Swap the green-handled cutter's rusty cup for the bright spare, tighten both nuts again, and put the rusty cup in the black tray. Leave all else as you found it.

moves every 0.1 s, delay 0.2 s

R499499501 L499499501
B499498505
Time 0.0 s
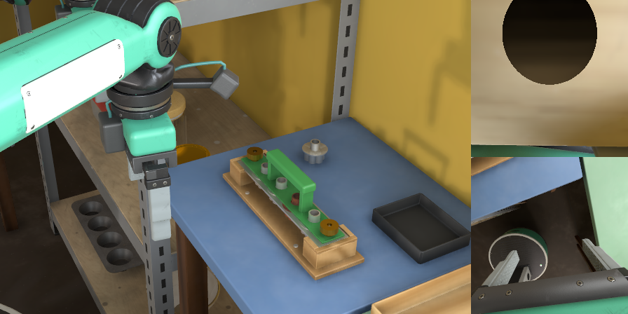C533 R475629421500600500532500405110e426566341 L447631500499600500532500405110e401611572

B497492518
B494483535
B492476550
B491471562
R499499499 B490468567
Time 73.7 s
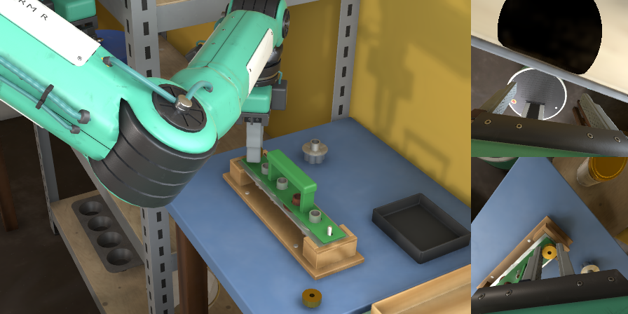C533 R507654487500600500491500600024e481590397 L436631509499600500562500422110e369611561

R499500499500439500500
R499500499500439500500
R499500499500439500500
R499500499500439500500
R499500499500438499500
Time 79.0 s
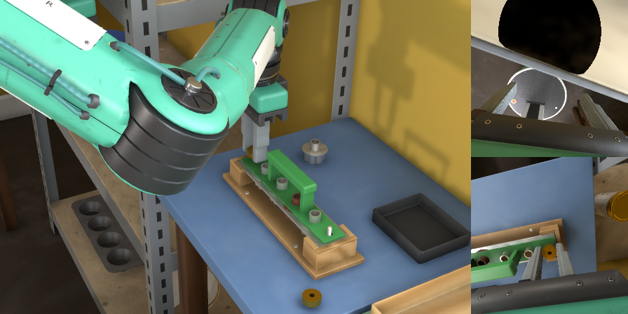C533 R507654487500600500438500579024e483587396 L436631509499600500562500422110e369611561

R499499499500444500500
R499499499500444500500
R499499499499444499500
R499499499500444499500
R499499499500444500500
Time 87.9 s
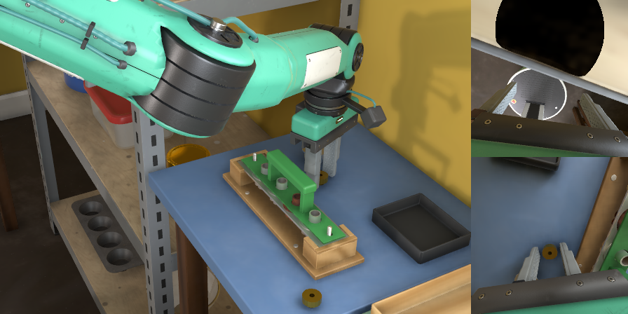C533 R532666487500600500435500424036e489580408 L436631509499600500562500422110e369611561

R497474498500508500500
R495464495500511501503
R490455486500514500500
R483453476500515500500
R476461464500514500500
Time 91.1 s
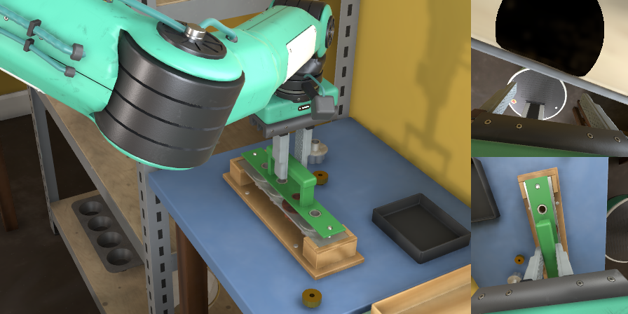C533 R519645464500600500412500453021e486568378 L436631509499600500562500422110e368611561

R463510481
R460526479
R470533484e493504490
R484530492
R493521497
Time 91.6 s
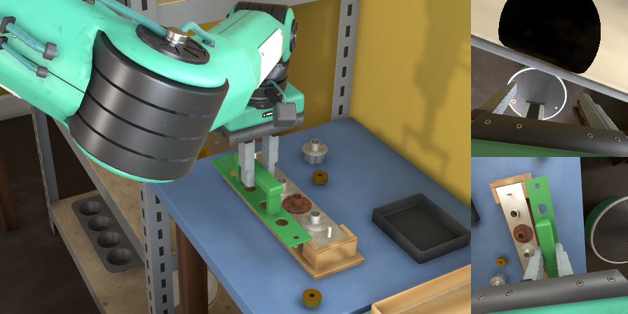C533 R503650456500600500412500453021e482567368 L436631509499600500562500422110e368611561

R496513499
R499506500
R499504500
hold
R499500500499500499517
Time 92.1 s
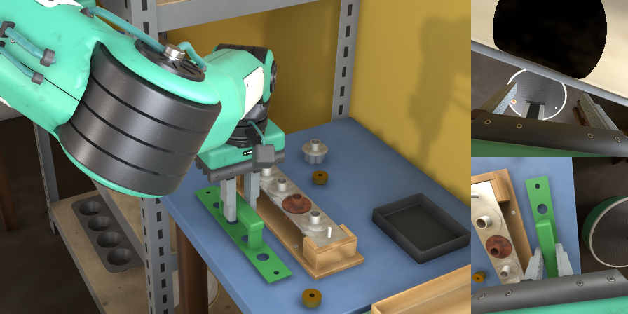C533 R501659455500600500412500453021e481570369 L436631509499600500562500422110e368611561

hold
R499500500500500500500
R499499500
hold
hold
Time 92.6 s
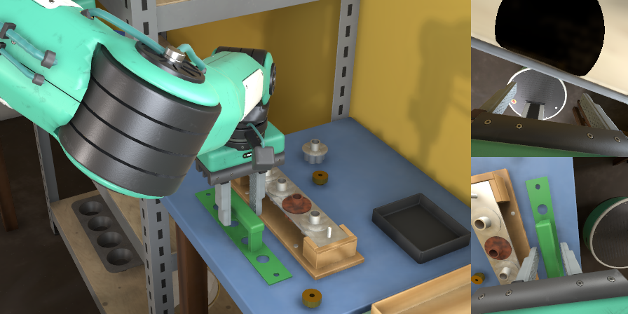C533 R501660455500600500412500453038e481570369 L436631509499600500562500422110e368611561

R498487500
R500475501500500500495
R511470503500498500500
R523473506500496500496
R535482509500493500500
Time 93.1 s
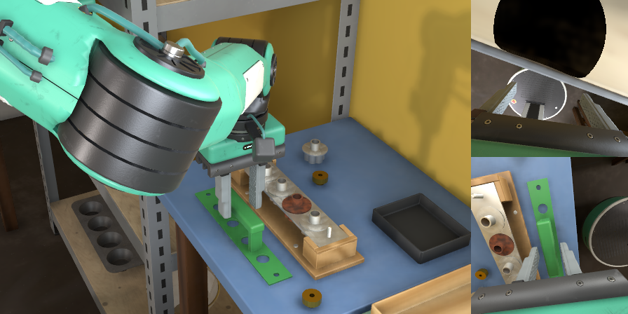C533 R502653455500600500412500453033e482567368 L436631509499600500562500422110e368611561

R539494510500491500500
R533501508500492499500
R523504505500495499500
R512503502500497499500
R503500501
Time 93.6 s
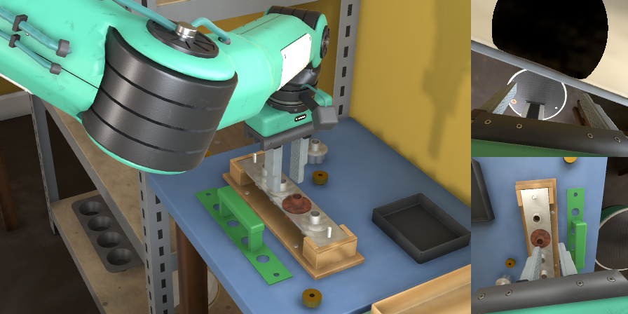C533 R519649459500600500419500442029e485568375 L437631509499600500562500422110e368611561

hold
hold
R499504500
R499509500
R498512500
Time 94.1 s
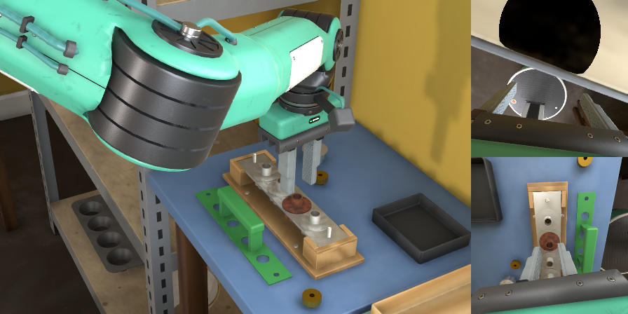C533 R521649460500600500420500441029e485568376 L436631509499600500562500422110e368611561

R499512500
R499510500
R498507500
hold
hold
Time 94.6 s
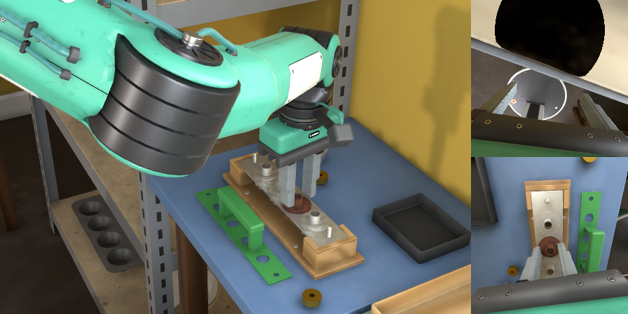C533 R521656460500600500420500441029e485571377 L436631509499600500562500422110e368611561

hold
R499498500500500500480
hold
R499499500
hold
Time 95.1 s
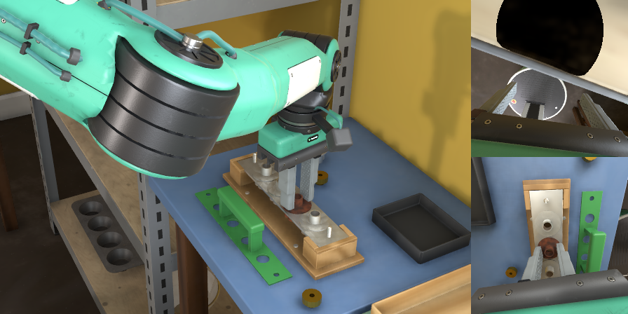C533 R521656460500600500420500441015e485571377 L436631509499600500562500422110e368611561

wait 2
R499494500
R499489500
R499483501
R501482500
R515483498500499500500
R532487495500497500500
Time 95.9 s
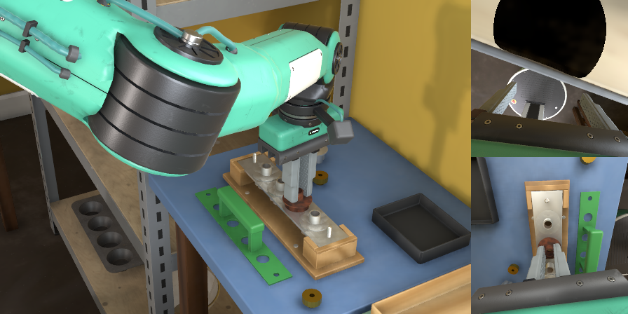C533 R521652460500600500420500440015e485569376 L436631509499600500562500422110e368611561

R549494493500495500500
R559501491500494499500
R563504491500493499500
R561506491500493498500
R551505493500495498500
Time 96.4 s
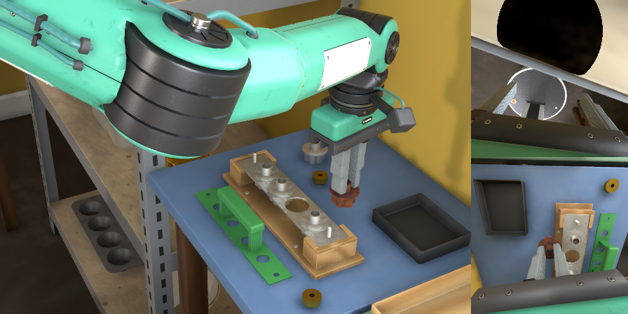C533 R544649456499600500424499435015e489569386 L437631509499600500562500422110e368611561

R537504494500496498500
R519501497
R506499499
hold
hold
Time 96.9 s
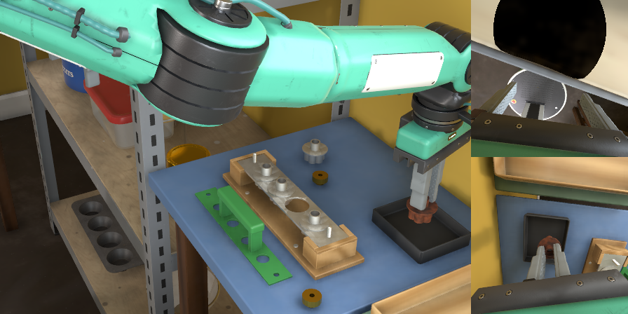C533 R564652454500600500429500429015e492570398 L437631509499600500562500422110e368611561

R499506500
R499513500
R499515500
R499512500
R499509500
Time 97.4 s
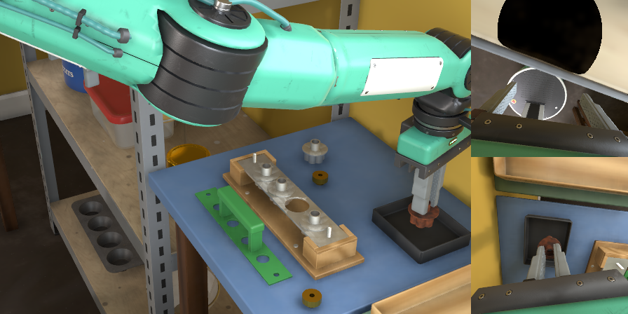C533 R564656454500600500429500429015e491573400 L436631509499600500562500422110e368611561

R498506500
hold
R498500500499500500515
R499498500
hold
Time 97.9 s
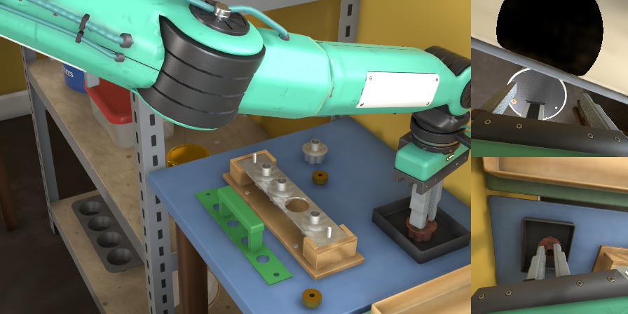C533 R564660454500600500430500429015e491574402 L436631509499600500562500422110e368611561

hold
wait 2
R498492500501503500500
R497486502501506500500
R491485511500511500500
R483489524500515500503
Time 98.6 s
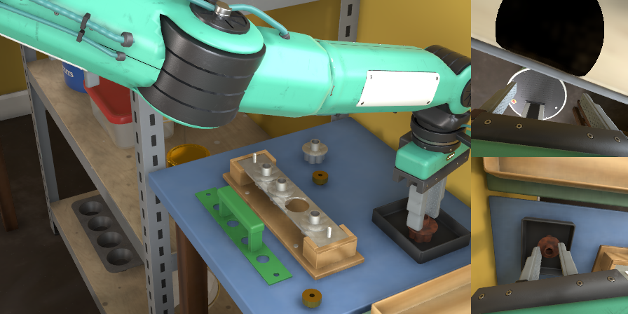C533 R564659454500600500428500431030e491573401 L437631509499600500562500422110e368611561

R475493536500519500500
R471495543500522500500
R469497546500524500500
R468498547500526500500
R468499546500525500500
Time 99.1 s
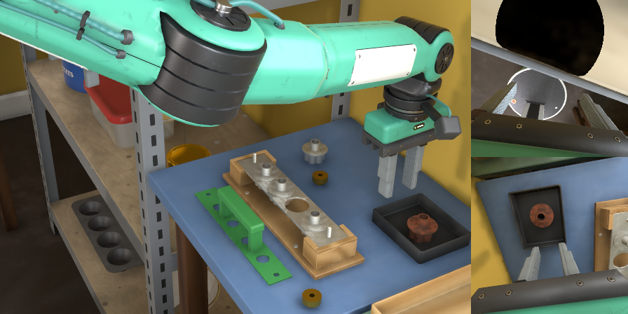C533 R554654470500600500409500458033e491574404 L436631509499600500562500422110e368611561

R469499546501524500500
R470499544501521500500
R471499542500518500500
R476499535500513500500
R483498525500508500500
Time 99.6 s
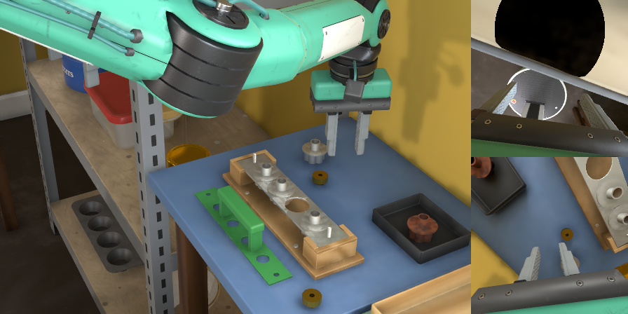C533 R538654494501600500400501499033e490578416 L436631509499600500562500422110e368611561

R490498513
hold
hold
R499499500
hold
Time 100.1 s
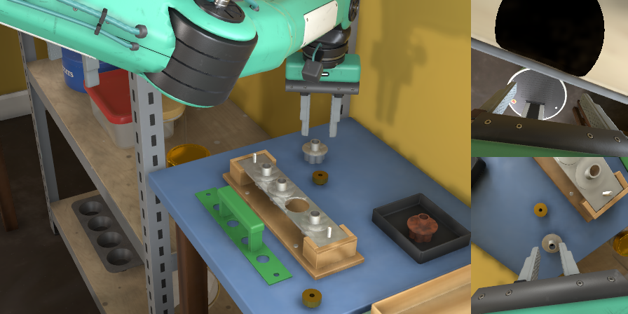C533 R532654503501600500400501510033e490579421 L436631509499600500562500422110e369611561

R497501502
R496506504
R496510504500501500500
R497512502
R498511500
